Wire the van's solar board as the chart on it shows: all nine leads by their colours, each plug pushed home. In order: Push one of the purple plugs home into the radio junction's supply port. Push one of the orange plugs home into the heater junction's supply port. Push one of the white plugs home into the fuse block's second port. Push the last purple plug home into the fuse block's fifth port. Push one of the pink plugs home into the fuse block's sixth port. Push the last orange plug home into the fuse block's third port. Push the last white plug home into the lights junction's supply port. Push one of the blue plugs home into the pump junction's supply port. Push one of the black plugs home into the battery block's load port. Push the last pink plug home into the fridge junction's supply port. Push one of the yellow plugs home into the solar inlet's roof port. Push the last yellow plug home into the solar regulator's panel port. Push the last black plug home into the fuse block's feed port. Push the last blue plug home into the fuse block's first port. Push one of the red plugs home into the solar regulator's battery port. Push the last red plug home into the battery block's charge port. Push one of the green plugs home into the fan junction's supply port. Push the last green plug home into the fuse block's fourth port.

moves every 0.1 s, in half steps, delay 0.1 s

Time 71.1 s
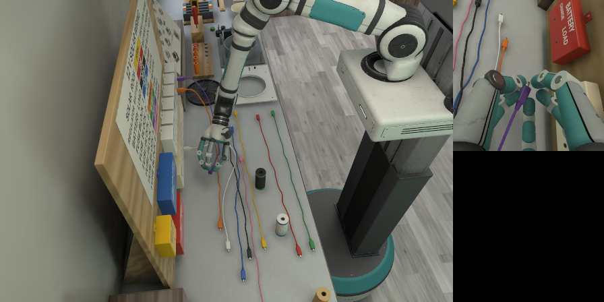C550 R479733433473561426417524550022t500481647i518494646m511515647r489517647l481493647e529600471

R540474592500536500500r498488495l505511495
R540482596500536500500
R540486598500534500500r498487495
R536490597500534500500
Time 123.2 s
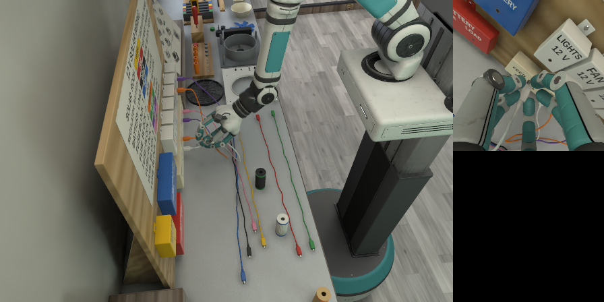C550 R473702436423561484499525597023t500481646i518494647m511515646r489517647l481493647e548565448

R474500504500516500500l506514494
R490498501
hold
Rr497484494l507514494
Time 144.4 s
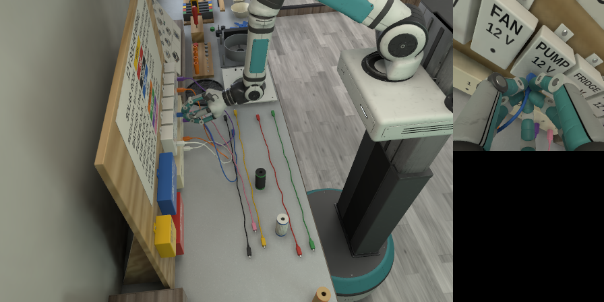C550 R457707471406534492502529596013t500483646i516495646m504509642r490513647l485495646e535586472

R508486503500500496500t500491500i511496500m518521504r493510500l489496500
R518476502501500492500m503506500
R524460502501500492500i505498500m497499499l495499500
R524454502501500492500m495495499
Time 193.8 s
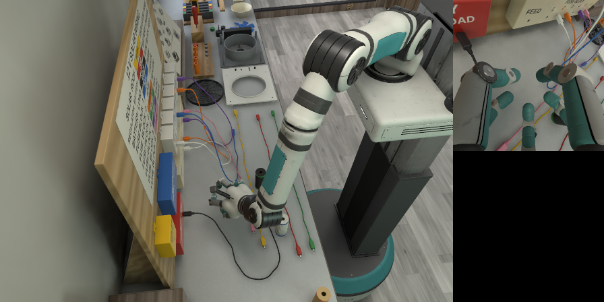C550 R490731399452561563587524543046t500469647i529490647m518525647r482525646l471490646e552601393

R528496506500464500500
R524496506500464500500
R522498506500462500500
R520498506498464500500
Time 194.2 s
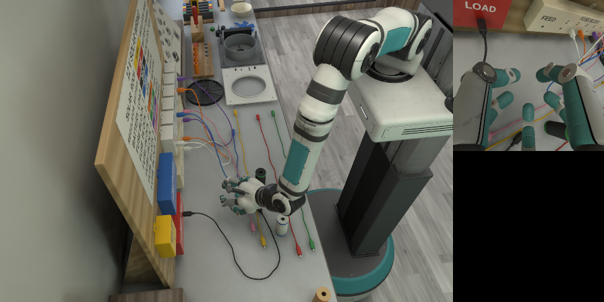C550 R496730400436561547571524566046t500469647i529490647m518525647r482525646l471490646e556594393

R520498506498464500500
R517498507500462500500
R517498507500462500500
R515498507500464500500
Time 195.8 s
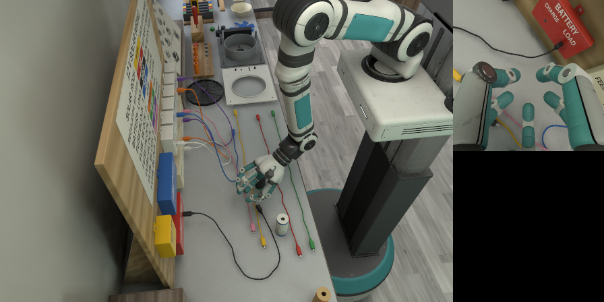C550 R508731401431562461470524592046t500469647i529490647m518525647r482525646l471490646e538591420

R509500507498462500500
R509502507498462500500
R509502507500462500500
R510504505500462500500
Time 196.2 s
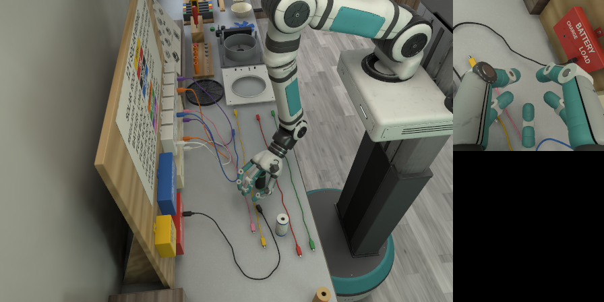C550 R510731401445561443445524580046t500469647i529490647m518525647r482525646l471490646e533592434

R508504505500462500500
R508506505500462500500
R508508503500462500500
R510510501500462500500
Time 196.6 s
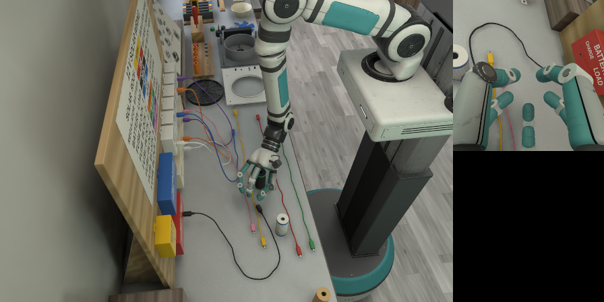C550 R513733401463561430424524561046t500469647i529490647m518525647r482525646l471490646e531592445

R510514499500462500500
R510518497500464498500
R510522495500464498500
R509528491500464500500
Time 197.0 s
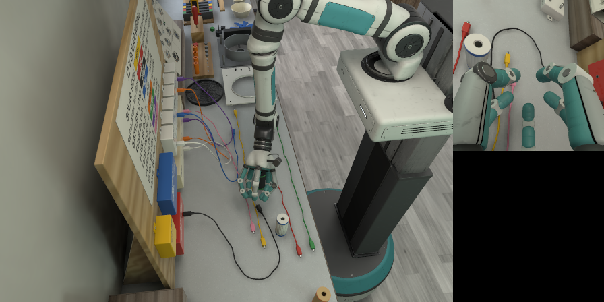C550 R515736401485562423410524537046t500469647i529490647m518525647r482525646l471490646e529596449

R509532489500468500500
R509530491500474500500
R507524493500480500500
R502514494500488500500
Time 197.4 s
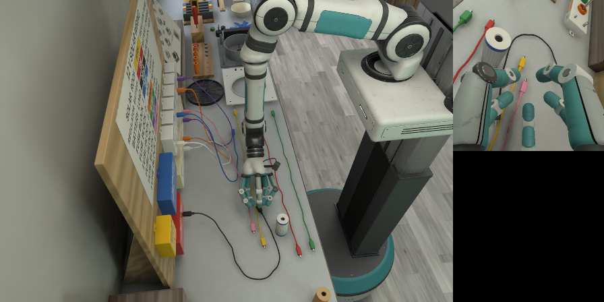C550 R518743398504562421404524514046t500469647i529490647m518525647r482525646l471490646e527603448

R502504498
hold
hold
hold
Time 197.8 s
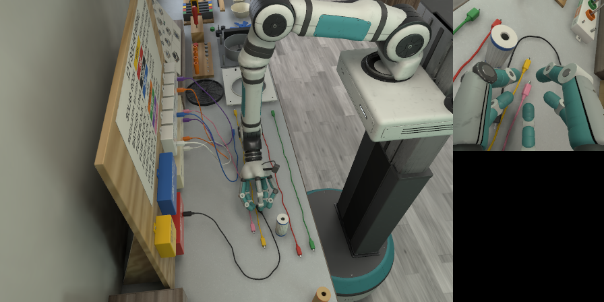C550 R518745397508562422403524509046t500469647i529490647m518525647r482525646l471490646e526605447

hold
R500498502
hold
R500498500
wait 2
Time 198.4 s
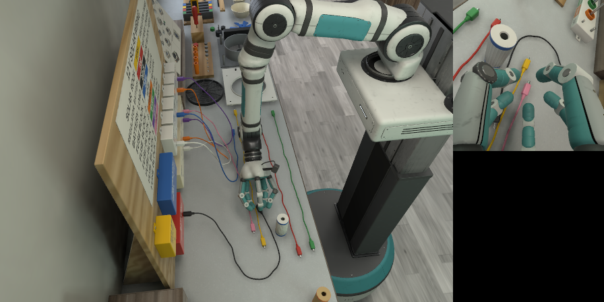C550 R518745397508562422403524509046t500469647i529490647m518525647r482525646l471490646e526605447

hold
R489518487500488500500
R474538470500478500500
R473548462500474500500
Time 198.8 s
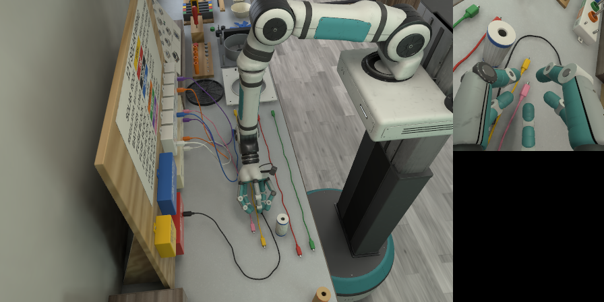C550 R516748395513562422403524503046t500469647i529490647m518525647r482525646l471490646e526607446

R477550466500476500500
R488544479500486500500
R499534490t500502500i498501500m499498500r501499500l501501500
R504520498t500505500i495502500m497496500r503497500l504502500
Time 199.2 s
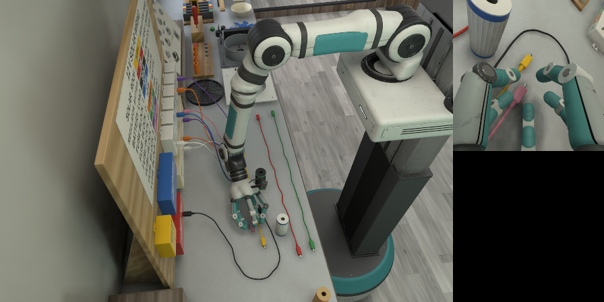C550 R512759388524562425404525489046t500469647i529490647m518525647r482525646l471490646e525621440

R506506502t500505500m497496500
R506504502t500505500i495502500m497496500r502496501l503502501
R504502500498500502500t500505500i495502500m497495500r502496501l503502501
R502502500t500505500i495502500m497495500r502496500l503502501
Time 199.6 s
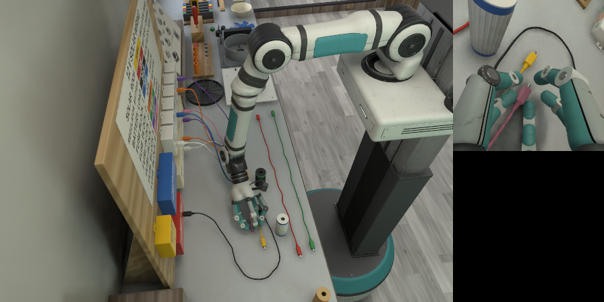C550 R512761388524562425404525489035t500475647i524492647m515521647r486521647l477491646e525624440

R502502500t500505500i495502500m497495500r503495500l504503500
R502502502t500505500i495502500m496495500r500499500l500501500
Rt500505500i495502500m496495500
Rt500505500i494502500m496495500
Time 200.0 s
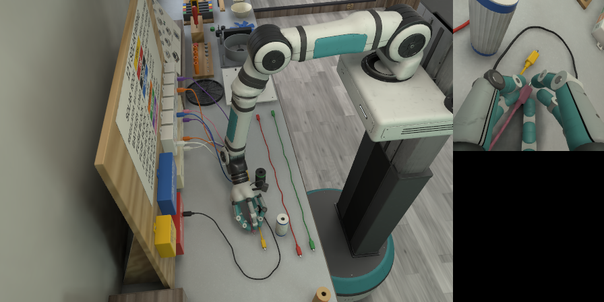C550 R513761388524562425404524489024t500481647i518494647m511515647r488519647l481492646e525624440

R502498500t500499500i501500500m500501500r501496500l501503501
R502492500
R502486502m502503499r501495499l501504500
R502474502
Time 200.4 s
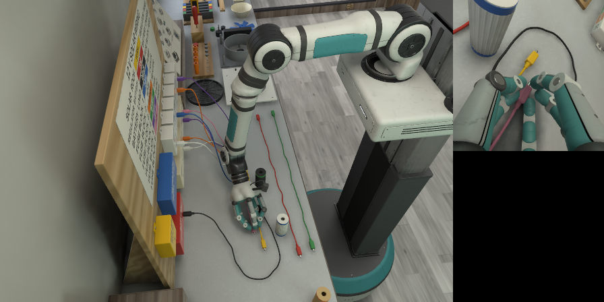C550 R513760388524562425404524489022t500482647i517495647m510514647r489518648l481492648e525624440

R502464502r500495498l502504499
R502452502r500494498l502505499
R502442502
R502434502r500494498
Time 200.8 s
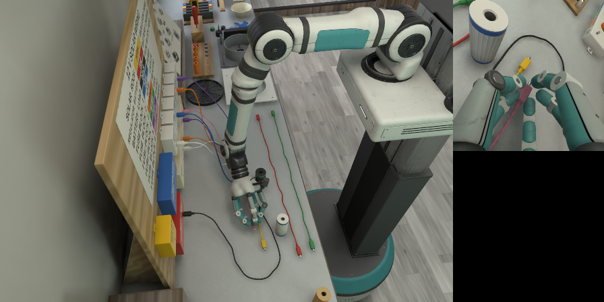C550 R513752388523562425403524490023t500481647i518495647m511515646r489517647l481492648e525617440

R502436502r500493497l502506498
R502460502
hold
Rr499493498l503507498
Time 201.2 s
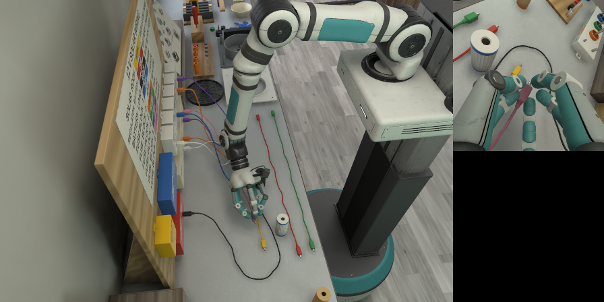C550 R513742388523562425404524490022t500481647i518495647m511515646r490517647l481492647e527605440

Rr499492498
hold
Rr499492497l503507497
Rr499491497l503508497
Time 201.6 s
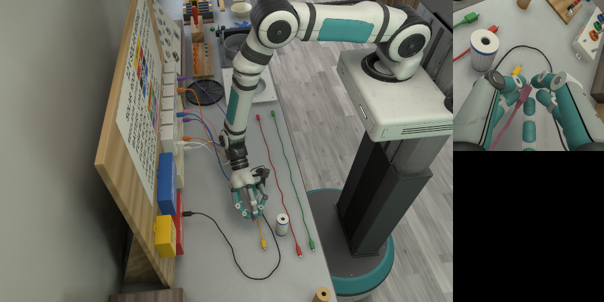C550 R513742388524561425404524489022t500481647i518495647m511515646r489517647l481493647e527605440

R500494504500502500500
R497474512500512500500l504508497
R494454524500522500500r498491496
R493444540500528500500l504509497
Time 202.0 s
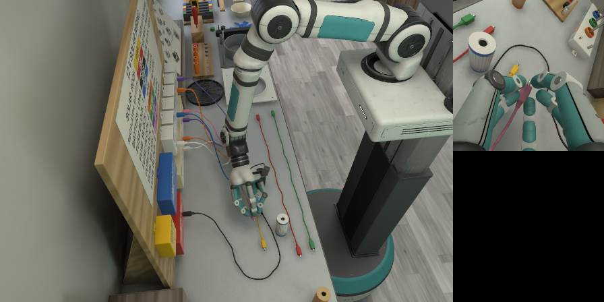C550 R512738390519562423403524496022t500481647i518495647m511515646r490517647l481493647e527603441

R490444553500534500500r498490496
R485450563500536500500
R482458569500534500500l504509497
R482462573498534500500r498489497
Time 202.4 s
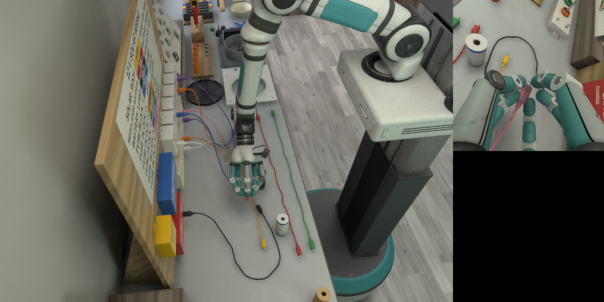C550 R508727402499562421405524521022t500481647i518495647m511515646r489517647l481493647e531590450

R484464575498534500500l505510497
R482466575500536500500
R482468575500536500500r498488496l505510496
R480470575500534500500
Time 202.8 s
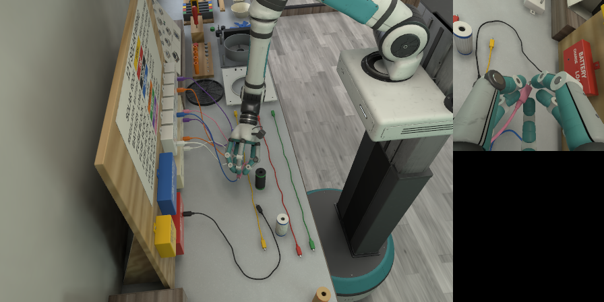C550 R503719418477561424414525546023t500481647i518495647m511515646r489517647l481493647e536582462

R480472575500534500500
R480474573500536500500l505511496
R478474572500536500500r498487495
R476476572502536500500
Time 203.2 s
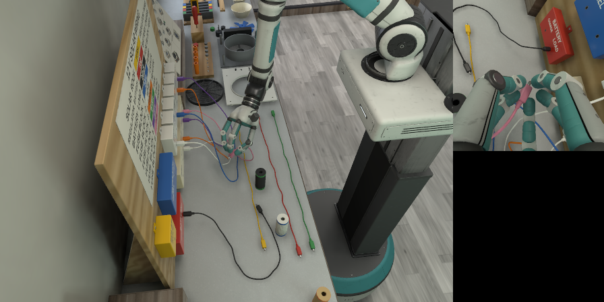C550 R497713435458561433430525567023t500481647i518495647m511515646r489517647l481493647e541576471

R476476572502536500500
R474478574500534500500
R472478576500534500500r498486495l505512496
R469478578500536502500
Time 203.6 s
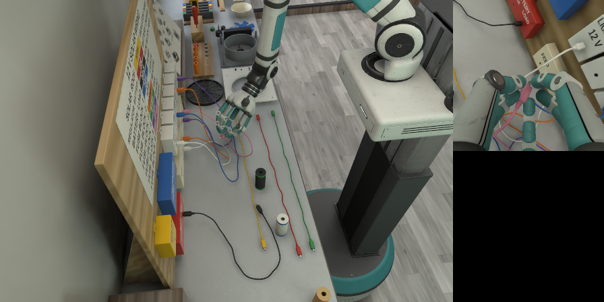C550 R490708452442562447450525583022t500481647i518495647m511515646r489517647l481493647e547571477

R467480580500536502500r497486495l506512496
R465482581502536500500
R461482579502536500500r497485495
R455484577500536500500l506513495
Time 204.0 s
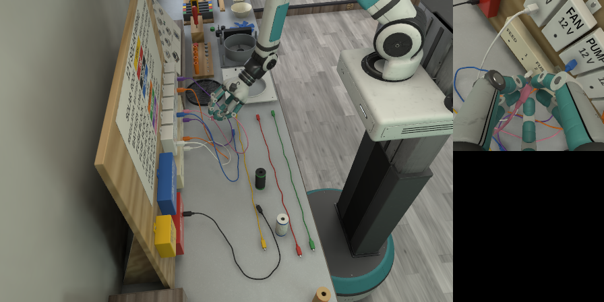C550 R482704470429561465475524594022t500481647i518495647m511515646r489517647l481493647e551568481

R450486572500536500500
R447492560500534500500r498485494
R444496545502530500500r498484494
R447498530502524500500
